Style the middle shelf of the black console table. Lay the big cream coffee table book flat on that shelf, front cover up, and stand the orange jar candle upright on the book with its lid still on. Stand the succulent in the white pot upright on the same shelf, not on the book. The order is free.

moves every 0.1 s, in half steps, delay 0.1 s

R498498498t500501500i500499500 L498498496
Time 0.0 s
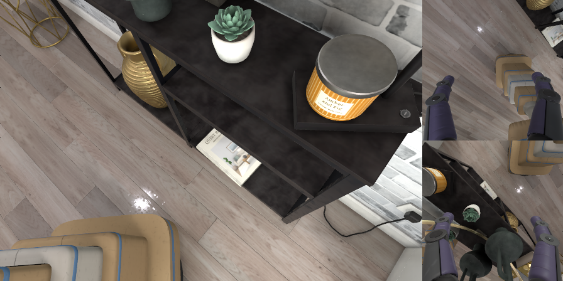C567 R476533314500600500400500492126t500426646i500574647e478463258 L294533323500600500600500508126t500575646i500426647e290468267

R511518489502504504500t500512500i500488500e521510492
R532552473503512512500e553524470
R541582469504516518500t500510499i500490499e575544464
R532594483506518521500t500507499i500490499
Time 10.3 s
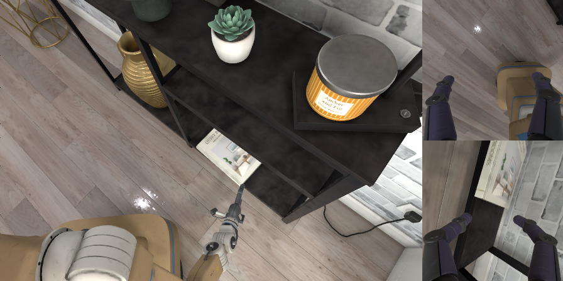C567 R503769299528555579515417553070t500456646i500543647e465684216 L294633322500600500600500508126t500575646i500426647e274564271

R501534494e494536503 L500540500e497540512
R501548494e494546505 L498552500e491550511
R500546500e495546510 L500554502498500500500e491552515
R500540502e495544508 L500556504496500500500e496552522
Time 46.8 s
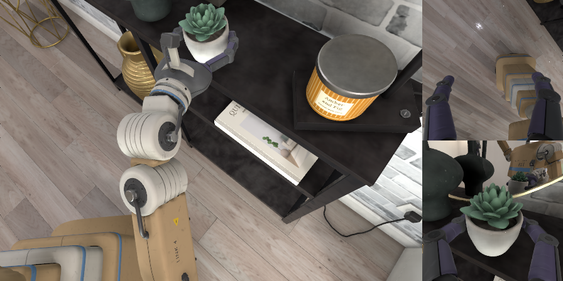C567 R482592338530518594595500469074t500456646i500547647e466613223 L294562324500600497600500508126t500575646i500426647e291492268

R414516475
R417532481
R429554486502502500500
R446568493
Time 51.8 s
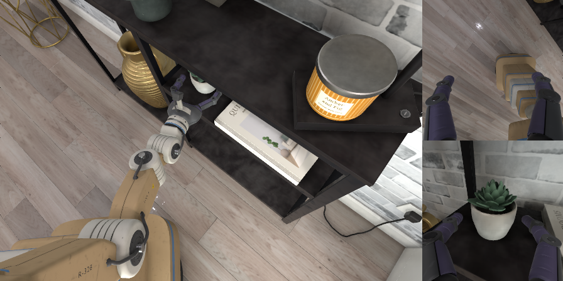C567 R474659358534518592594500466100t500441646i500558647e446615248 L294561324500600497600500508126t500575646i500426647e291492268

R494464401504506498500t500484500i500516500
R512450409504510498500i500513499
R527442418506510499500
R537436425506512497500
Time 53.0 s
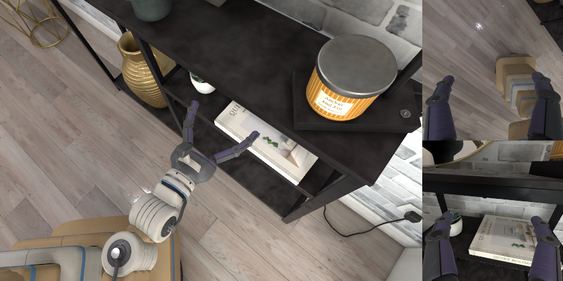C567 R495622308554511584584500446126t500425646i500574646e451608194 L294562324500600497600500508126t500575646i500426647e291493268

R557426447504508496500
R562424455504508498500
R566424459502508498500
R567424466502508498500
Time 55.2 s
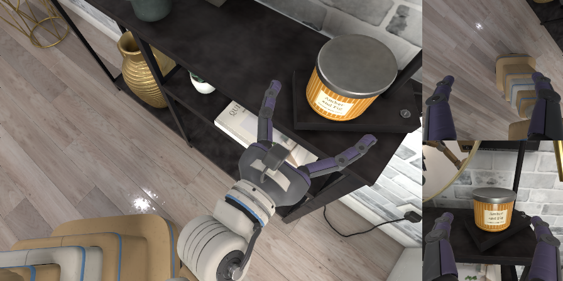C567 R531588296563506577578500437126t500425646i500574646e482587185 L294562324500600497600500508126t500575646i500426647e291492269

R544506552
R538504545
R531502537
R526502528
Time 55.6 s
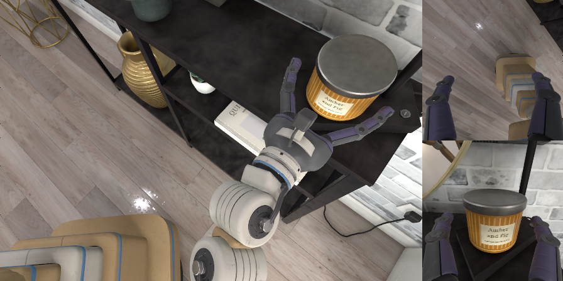C567 R539590306563506577577500437126t500425646i500574646e489589195 L294562324500600497600500508126t500575646i500426647e291492268

R520500524
R509498513
R502498502
hold
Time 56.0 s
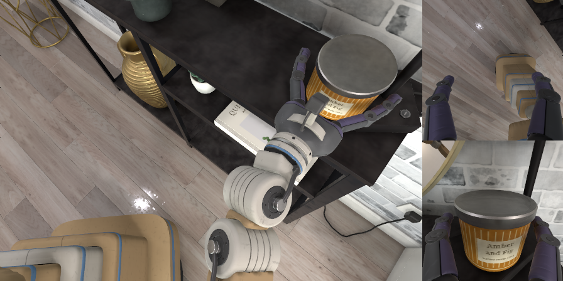C567 R542590310563506577577500437126t500425646i500574646e491589199 L294562324500600497600500508126t500575646i500426647e291492268

Rt500505500i500495500
hold
Rt500504500i500495500
Rt500504500i500495500
Ri500495500
Rt500503500i500495500
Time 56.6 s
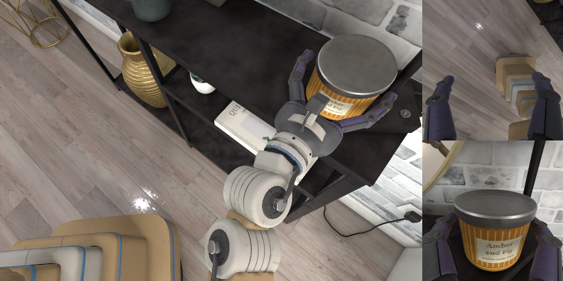C567 R542590310563506577577500437116t500433646i500565647e491589199 L294562324500600497600500508126t500575646i500426647e291492268

Rt500503500i500496500
Rt500503500i500496500
Rt500503500i500496500
Rt500503500i500495500
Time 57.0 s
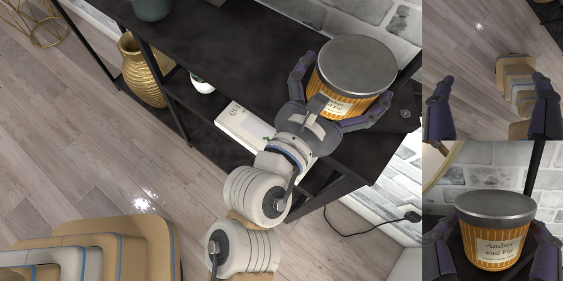C567 R542590310563506577577500437107t500437647i500560647e491589199 L294562324500600497600500508126t500575646i500426647e291492268

Rt500503500i500495500
Rt500503500i500501500
Rt500503499i500501500
Rt500503499
Rt500503500
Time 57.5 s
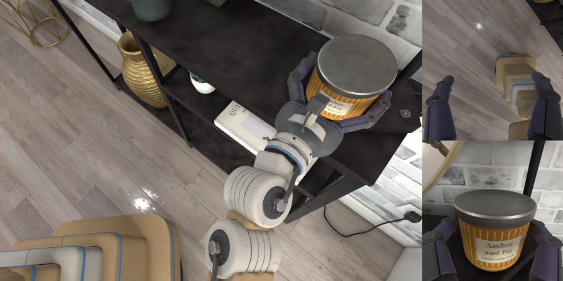C567 R542590310563506577577500437102t500441646i500560647e491589199 L294562324500600497600500508126t500575646i500426647e291492268

Rt500503500
Rt500503500
hold
Rt500502500
hold
Rt500502500
Rt500504501i500489501
Rt500519500i500467500
Rt500532497i500448493
Rt500536495i500445490
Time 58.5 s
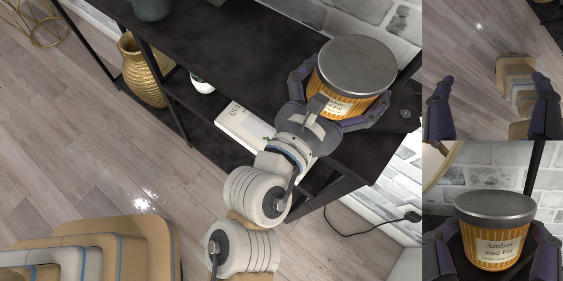C567 R542590310563506577577500437093t500447646i500557647e491589199 L294562324500600497600500508126t500575646i500426647e291492268

Rt500537494i500445489
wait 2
Ri500444489
R498494498
R496480496
R493466491500500500500
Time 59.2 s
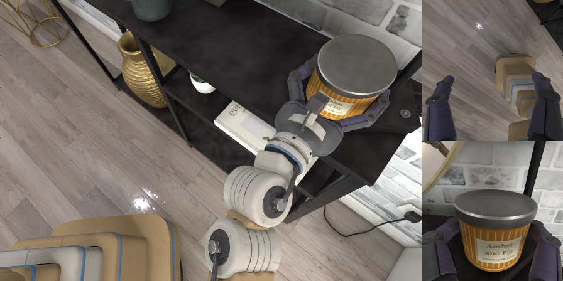C567 R542590310563507577577500437091t500448646i500556647e491589199 L294562324500600497600500508126t500575646i500426647e291492268

R476460472502496498500e503474468
R460466448500492498500e487466441
R448476431500488500500e456478424
R440484425500486500500e422498421
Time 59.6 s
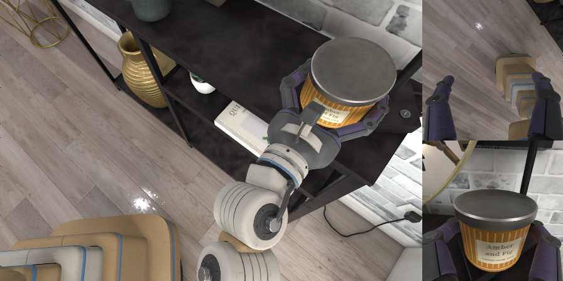C567 R537585303560507580580499440091t500448646i500556647e491584192 L294561324500600497600500508126t500575646i500426647e291493268

R438498422502486500500e400510427
R440508427502486498500e389514440
R443530435500486498500e387518456
R448550449500486500500e396522477
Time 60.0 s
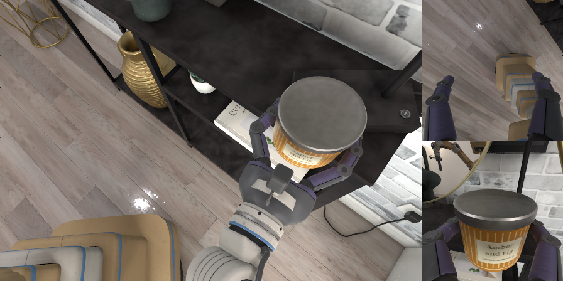C567 R524587287552507585585500448091t500448646i500556647e471585176 L294561324500600497600500508126t500575646i500426647e291493268

R457572466502488500500e416526495
R467580483502490500500e445524507
R476590498500490500500
R483590507500492500500
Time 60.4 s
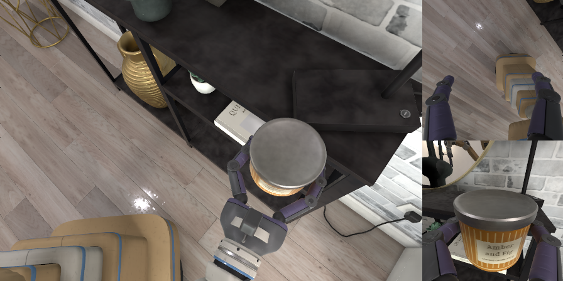C567 R516606282544507589590500456091t500448646i500556647e452591174 L294561324500600497600500508126t500575646i500426647e291493269

R489590511500494500500
R491590517
R496588526498496500500
R499584532498496500500
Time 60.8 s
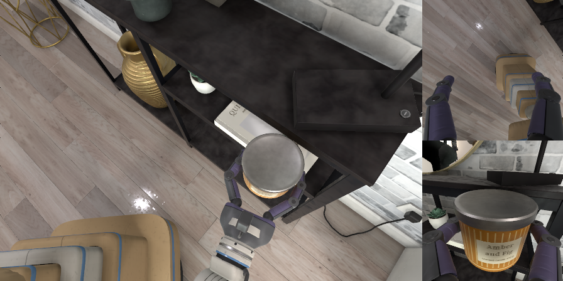C567 R514623285542506591591500458091t500448646i500556647e451597179 L294562324500600497600500508126t500575646i500426647e291493269

R503580538500494500500
R506576549500494502500
R515562561498496502500
R520548572498496500500
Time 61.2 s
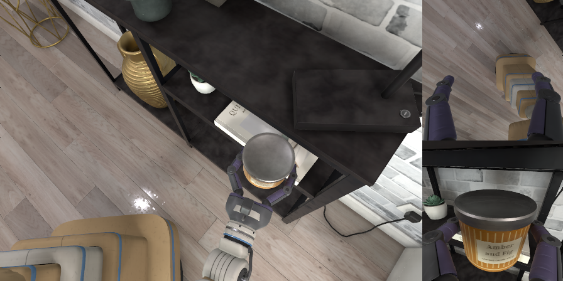C567 R515641294538506592593500462091t500448646i500556647e455605191 L294562324500600497600500508126t500575646i500426647e291493268

R527526579498496500500
R531512585498496500500
R533502585498496500500
R529500579498496502500
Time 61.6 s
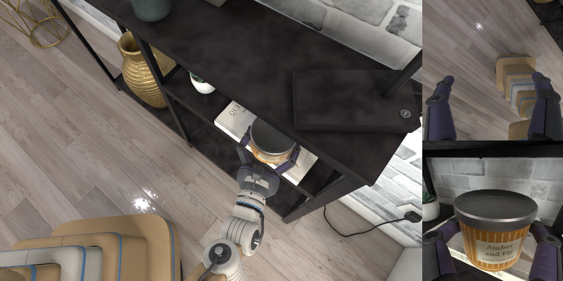C567 R522648314534506594594499466091t500448646i500556647e466611212 L294562324500600497600500508126t500575646i500426647e291492268

R526498566
R520500552500498500500
R513504533
R508508523
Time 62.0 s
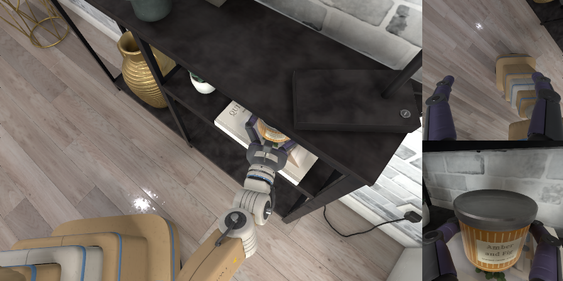C567 R526649326533506594594500467091t500448646i500556647e471611222 L294562324500600497600500508126t500575646i500426647e291492268

R503512510
R500510502
R498504498
hold
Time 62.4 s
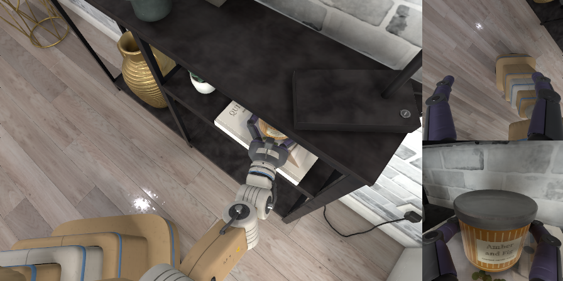C567 R527652328533506594594500467091t500448646i500556647e473610228 L294561324500600497600500508126t500575646i500426647e290492268

R498496498
hold
R498498498t500527497i500457495
Rt500509500i500485501
Rt500499500i500501500
Rt500497500i500503500
Rt500496500i500504500
Rt500480499i500516500
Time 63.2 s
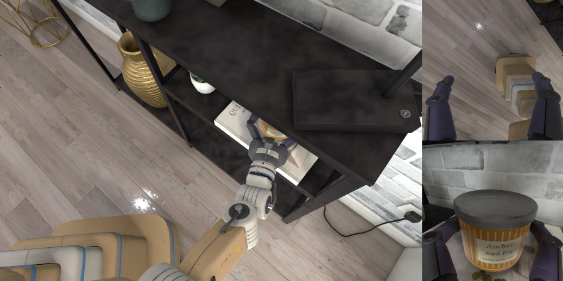C567 R527653328533506594594500467097t500446646i500559647e473610229 L294562324500600497600500508126t500575646i500426647e291492268

Rt500482501
Rt500489501i500509500
Rt500496500i500501500
hold
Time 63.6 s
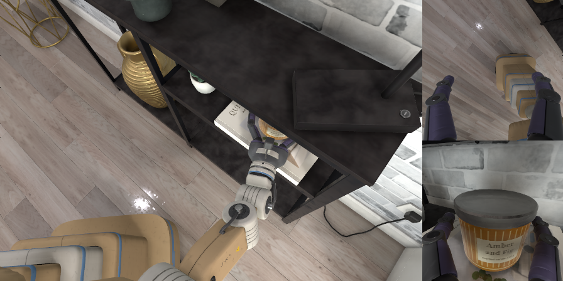C567 R527653328533507594594500467126t500427647i500575647e473610229 L294562324500600497600500508126t500575646i500426647e291492268

hold
hold
R496496496
R490494475
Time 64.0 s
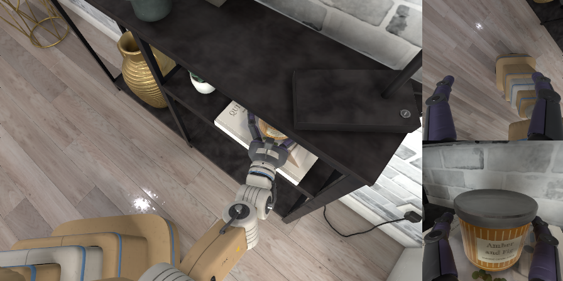C567 R527653328533507594594500467126t500426646i500574647e473610229 L294562324500600497600500508126t500575646i500426647e291492268

R480494448
R471492421500498500500
R466492407
R464492401500498500500
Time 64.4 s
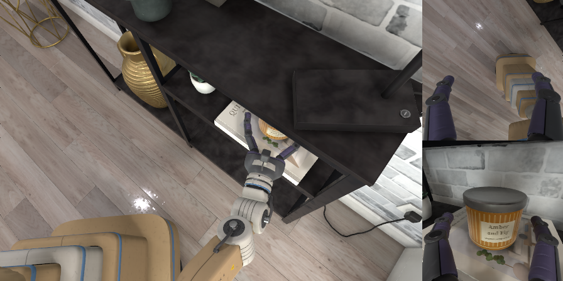C567 R523652316532508594595500468126t500426646i500574647e468611213 L294561324500600497600500508126t500575646i500426647e291492268

R463494396496494502500e478478406
R464494399494490501500e490466409
R466494401492488503500
R466494401488486503500
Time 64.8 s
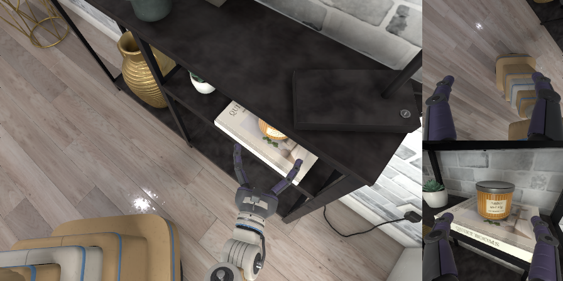C567 R517652297529511595596500471126t500426646i500574647e464606198 L294562324500600497600500508126t500575646i500426647e291493268

R468496403486484503500
R479496438492488503500
R492496479
hold
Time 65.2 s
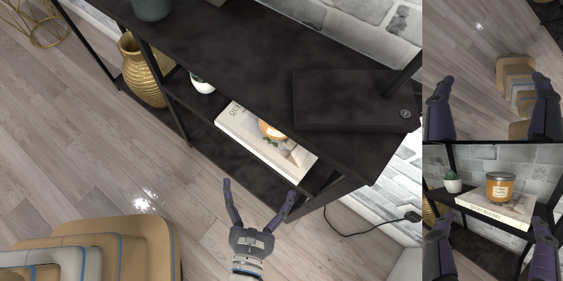C567 R511651279519520596598500480126t500426646i500574647e464597183 L294561324500600497600500508126t500575646i500426647e291493269

hold
hold
hold
hold
